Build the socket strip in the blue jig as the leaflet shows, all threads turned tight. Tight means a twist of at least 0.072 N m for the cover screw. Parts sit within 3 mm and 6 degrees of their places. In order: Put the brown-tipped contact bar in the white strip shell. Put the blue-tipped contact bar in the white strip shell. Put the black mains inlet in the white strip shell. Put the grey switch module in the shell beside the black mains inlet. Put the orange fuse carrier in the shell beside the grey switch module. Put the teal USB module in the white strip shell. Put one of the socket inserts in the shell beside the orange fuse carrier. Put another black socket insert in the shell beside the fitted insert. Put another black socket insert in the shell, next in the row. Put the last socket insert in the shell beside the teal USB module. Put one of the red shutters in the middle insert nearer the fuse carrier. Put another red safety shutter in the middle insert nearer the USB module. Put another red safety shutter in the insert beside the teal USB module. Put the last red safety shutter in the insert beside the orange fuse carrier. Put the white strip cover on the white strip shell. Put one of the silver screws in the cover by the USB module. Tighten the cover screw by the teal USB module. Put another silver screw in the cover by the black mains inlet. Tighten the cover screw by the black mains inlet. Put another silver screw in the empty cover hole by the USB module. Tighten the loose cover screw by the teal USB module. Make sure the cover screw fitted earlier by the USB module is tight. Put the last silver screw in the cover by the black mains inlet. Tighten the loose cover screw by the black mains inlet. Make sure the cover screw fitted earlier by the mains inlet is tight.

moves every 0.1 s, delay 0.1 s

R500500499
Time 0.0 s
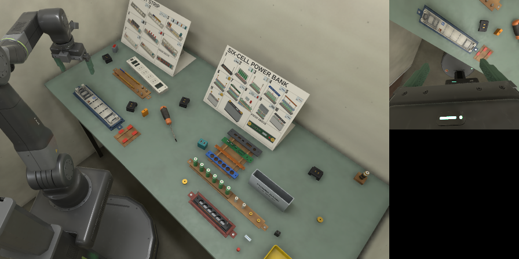C557 R386712450500600500599500487110e379620364

B501501496
B503503487
B507505474
B510508461
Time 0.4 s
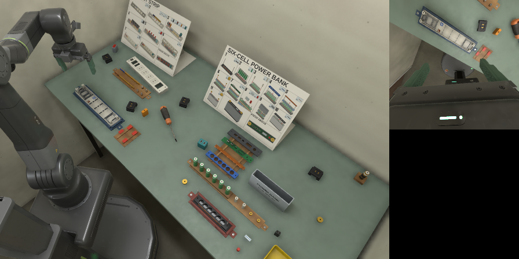C557 R388712450500600500599500485110e379620364

R500500501 B513510449
B515512439
B518514432
B519515426
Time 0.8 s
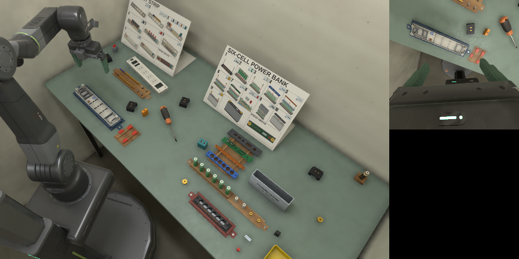C557 R403712454500600500595500469110e380620370

B520515423
B520515423
B520515425
B518514429
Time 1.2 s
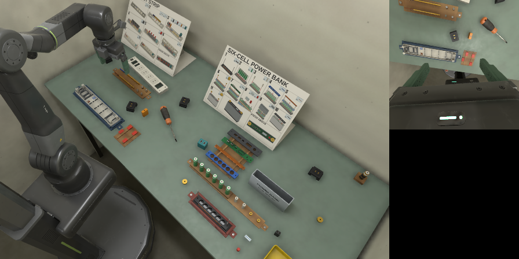C557 R422712455500600500587500451110e384620378

B516512435
B514511444
B512509455
B509507467
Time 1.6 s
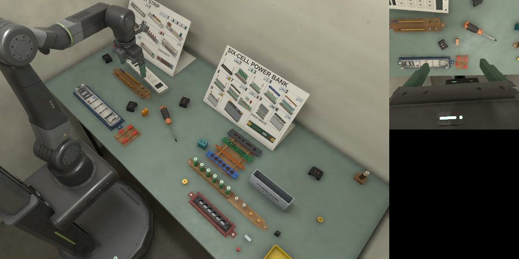C557 R443712452500600500575500434110e388620384

B505504480
hold
hold
hold
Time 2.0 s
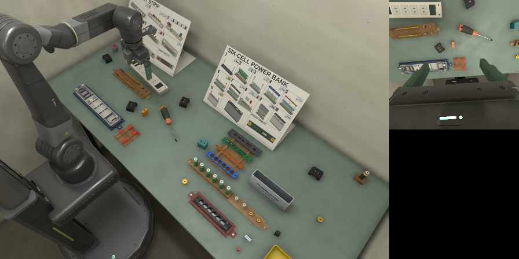C557 R447712451500600500572500430110e390620386

hold
R497502504500497500460
R493505509500494500460
R488510517500489500460
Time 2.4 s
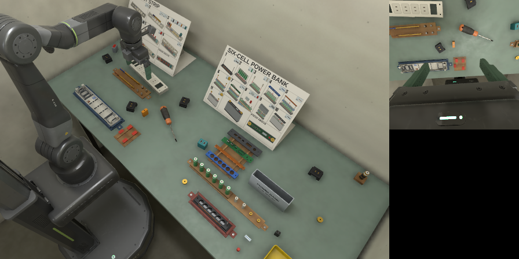C557 R446713452500600500574500432110e390620386

R483514523500484500460
R481518526500481500460
R480519527500481500460
R480519527500481500460
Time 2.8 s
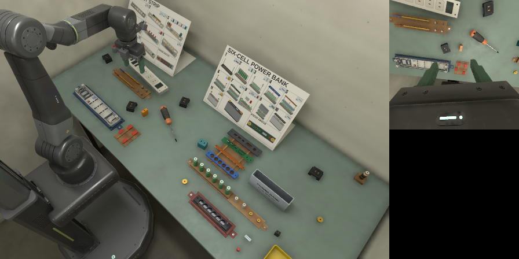C557 R440719462500600499587500451065e391621392

R481519527501481500463
R481520526501481500500
R481521525501481501500
R482521525500481501500
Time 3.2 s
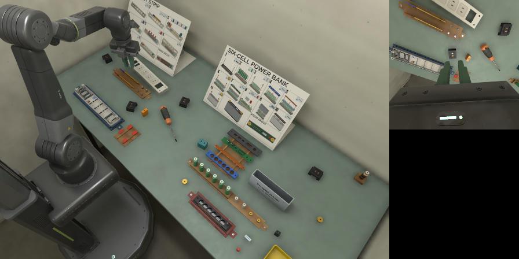C557 R431728473500600500598500478017e392624402

R482522525500481500500
R482523525501481500500
R482524524501481500500
R483525523501481500500
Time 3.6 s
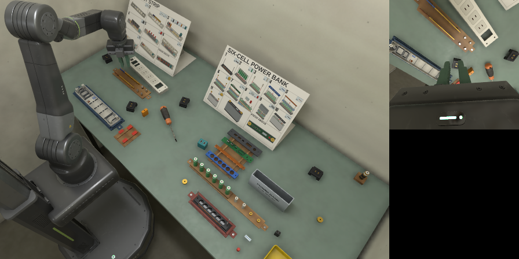C557 R424738485500600500600500506017e391628413

R484526522500481500500
R485526521500481500500
R485527521501481500500
R486529518501481501500
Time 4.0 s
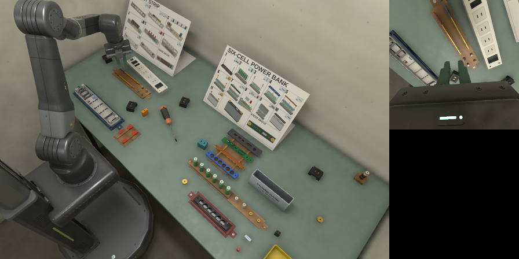C557 R418748493500600499595500531017e390633425

R487531516500481501500
R490533514501481500500
R492534511501481500500
R494531506501483500500
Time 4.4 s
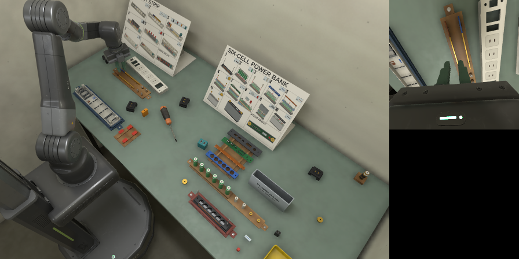C557 R412764502500600500581500559017e389641437

R497526503500486500500
R499518500500492500500
R500511499
hold
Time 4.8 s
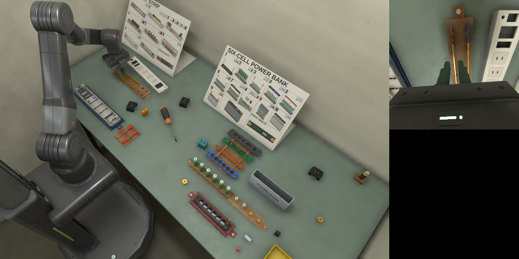C557 R411774503500600499570501572017e389647444

R500501498
hold
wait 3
R500498498
hold
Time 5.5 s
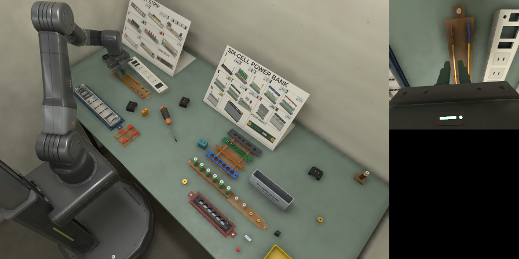C557 R411775503500600500570500572017e389648445

R501498498
hold
hold
hold
R500504498
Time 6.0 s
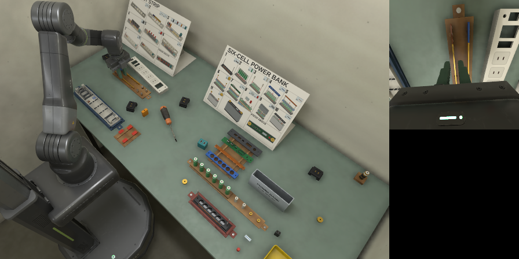C557 R411774503500600500570500572017e389648445

R500509498
R501512498
R501511499
R500509499
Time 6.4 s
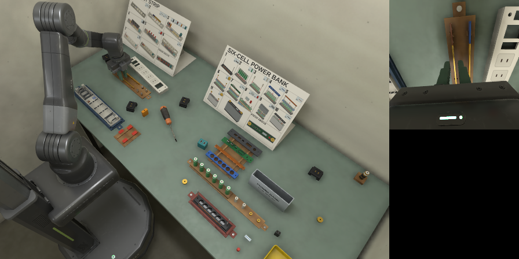C557 R411779503500600499570501572017e389649446

R500506499
R500503498
R500501498
hold
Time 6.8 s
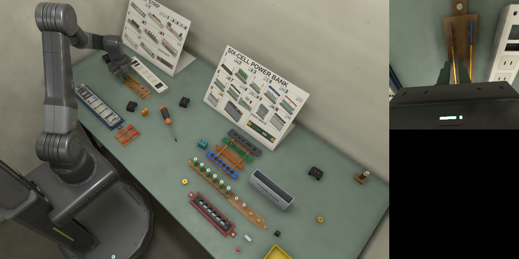C557 R411781503500600500570500572017e389651448

hold
R500499499501500500483
hold
R500499499500500500500
hold
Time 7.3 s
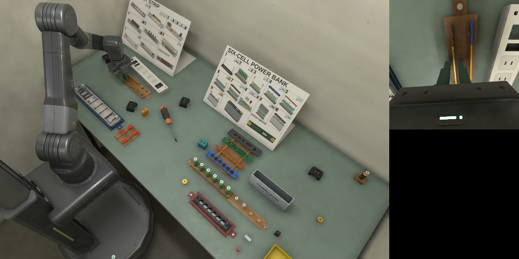C557 R411781503500600500570500572017e389651448

R500499499
hold
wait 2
R500489498
R499480497
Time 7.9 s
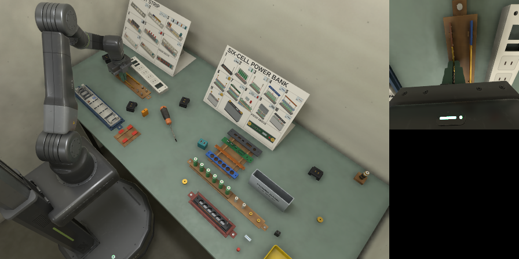C557 R411781503500600500570500572002e389651448

R494476489
R488478479
R481483468
R476488460
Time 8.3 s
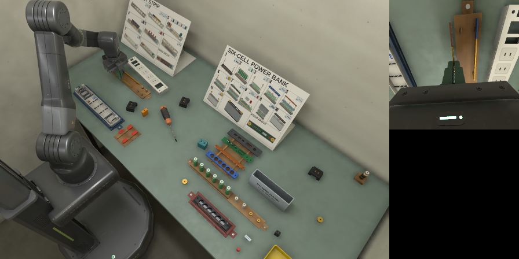C557 R408772497500600500570500572002e387644441

R474493456
R474495455
R474498454
R474500455
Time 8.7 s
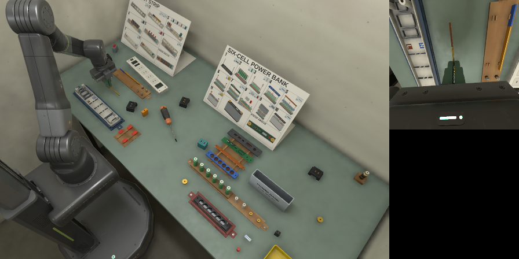C557 R396769479500600500570500572002e382636429

R475503457
R477504461
R482507470
R488509480
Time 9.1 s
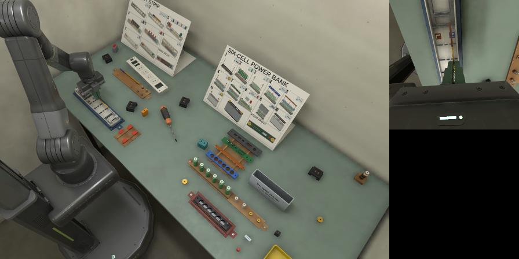C557 R387771463500600500570500572002e376631420

R495510489
R499508496
R500505499
hold
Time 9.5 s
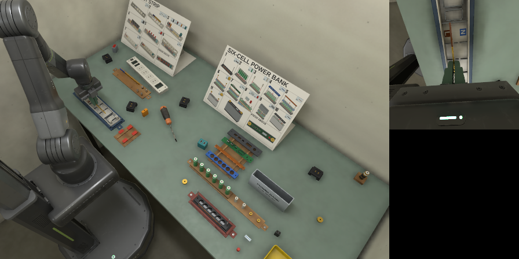C557 R384775458500600500570500572002e373631422

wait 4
R501500500
hold
hold
hold
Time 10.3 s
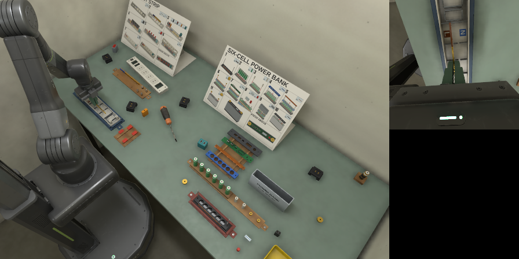C557 R384775458500600500570500572002e373632422

R501505499
R502509499
R502510499
R501507499
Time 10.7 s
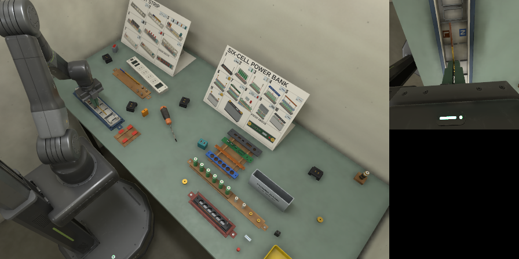C557 R384778458500600500570500572002e373633425

R500506499
R500505499
hold
hold
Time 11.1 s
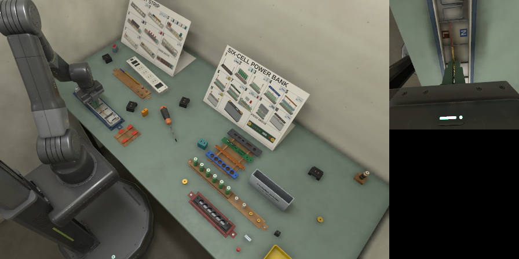C557 R384780458500600500570500572002e373635428

hold
R501500500500500500511
hold
R500500499
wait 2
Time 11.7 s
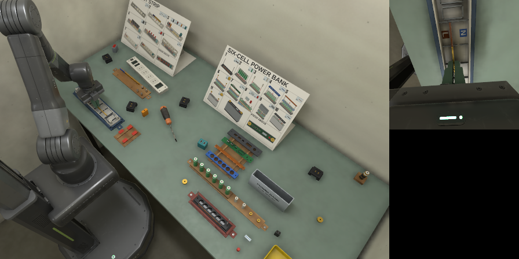C557 R384780458500600500570500572002e373635428

hold
R501495499
R501487499
R504482504500500500504
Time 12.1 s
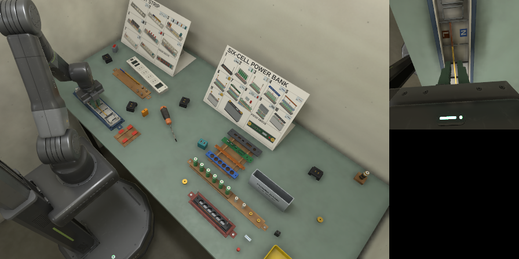C557 R384779458500600500570500572013e373635427

R509482513
R515486523
R521489533
R526492539
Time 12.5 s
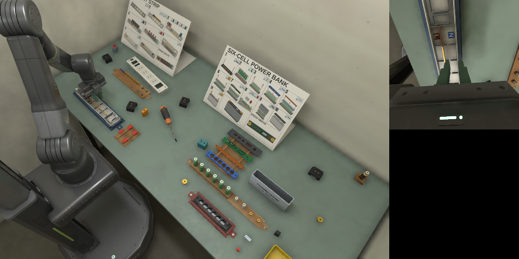C557 R389772465500600500570500572017e376632423

R528494541
R528496541
R527498542
R527499542
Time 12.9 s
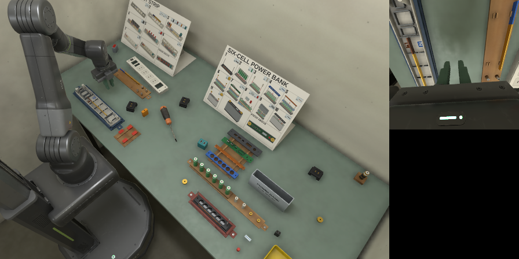C557 R399770481500600499570501572017e382636430

R527500541
R527502539
R525504537
R520505531
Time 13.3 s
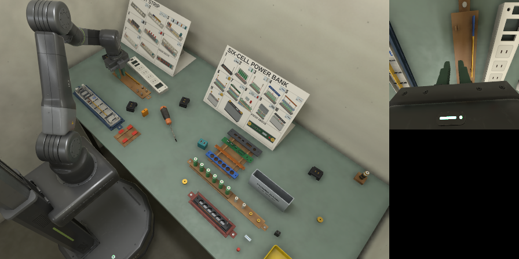C557 R412771501500600499570501572017e388644440

R514507522
R509509512
R504509504
R501507500501500500500
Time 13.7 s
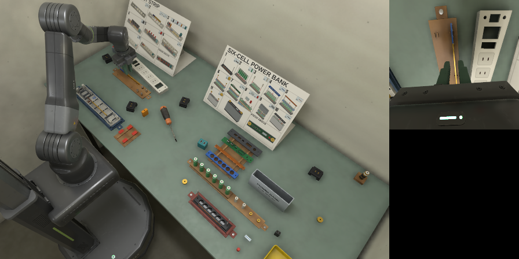C557 R417774509500600499570501572017e392651448

hold
hold
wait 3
R499498498
hold
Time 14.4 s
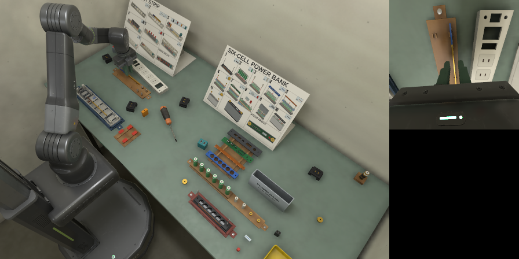C557 R417776510500600500570500572017e393652449

hold
hold
R500507498
R499514498
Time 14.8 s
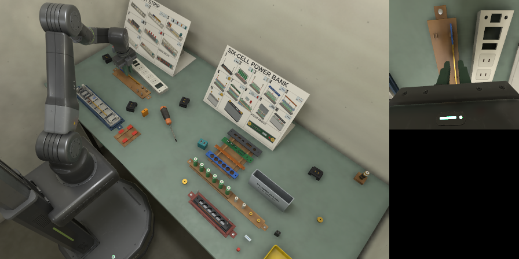C557 R417776509500600500570500572017e392652449

R499513499
R500507499
hold
R500501498
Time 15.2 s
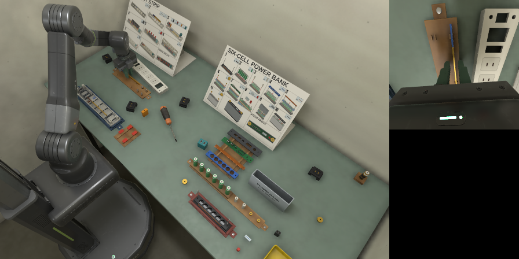C557 R417781509500600500570500572017e393654451

R500500499500500500483
hold
hold
hold
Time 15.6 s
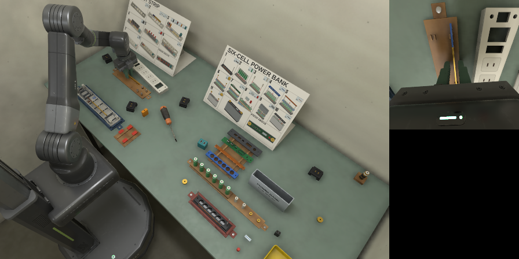C557 R417781509500600500570500572017e393655451

hold
hold
hold
hold
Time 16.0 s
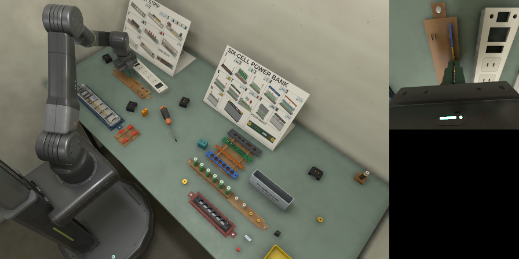C557 R417781509500600500570500572002e393655451

R500489498
R499479497
R494472490
R488471481
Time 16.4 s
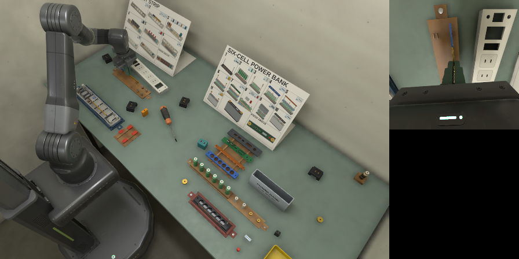C557 R417776509500600500570500572002e392652449

R480475467
R474483456
R470491451
R470496451
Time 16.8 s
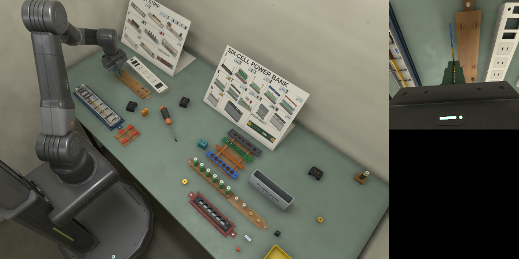C557 R407767494500600500570500572002e387641437

R470501450
R470504450
R471507452
R473509456
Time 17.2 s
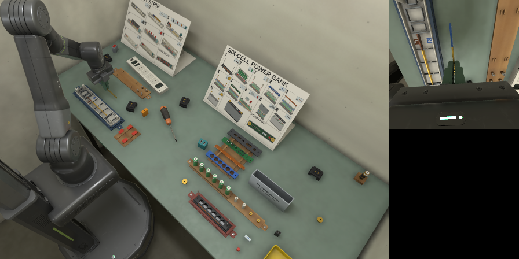C557 R394768473500600500570500572002e381633425

R479511466
R486512477
R493512488
R498510496
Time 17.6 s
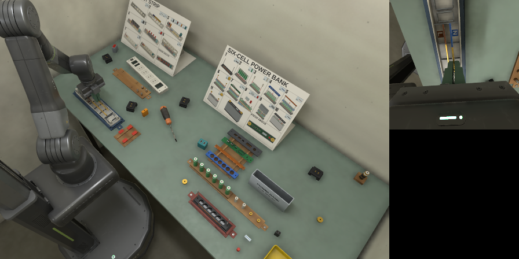C557 R386773461500600500570500572002e375631421

hold
hold
hold
R501502499
R501505500
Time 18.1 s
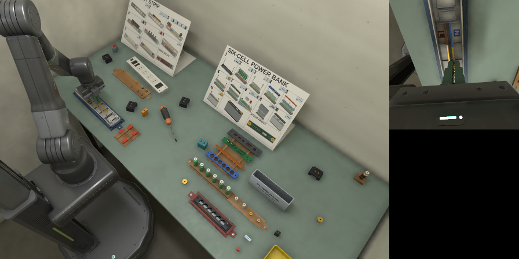C557 R386775461500600500570500572002e375632423

R501506500
R500505499
R500505499
R500505499
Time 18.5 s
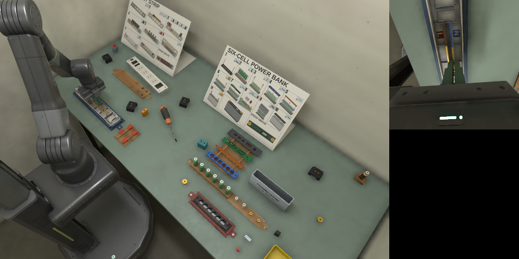C557 R386777461500600500570500572002e375634426

R500504499
hold
hold
hold
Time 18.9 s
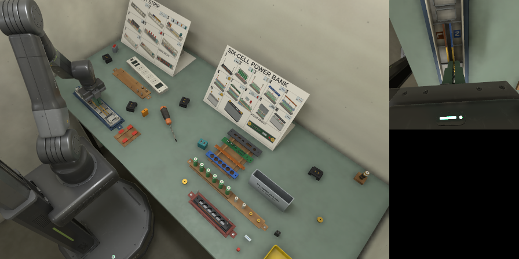C557 R386779461500600500570500572002e374635428

R501499499500500500511
hold
hold
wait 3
R500497499
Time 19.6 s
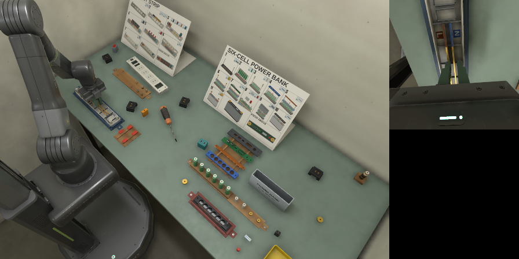C557 R386779461500600500570500572013e374635428

R500491499
R503485497500500500515
R508480494
R517477486499499499500
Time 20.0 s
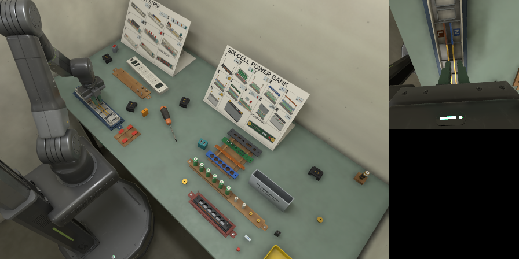C557 R387775460500600500570500572013e375633424

R528476477
R537478471499499498500
R542482467498499498500
R544485465498499498500
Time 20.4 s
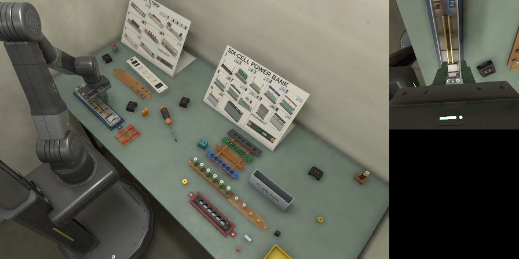C557 R399765450502600498569500573028e381626411

R545487465498499498500
R546489464498499497500
R546491464498499497500
R546492464498499497500
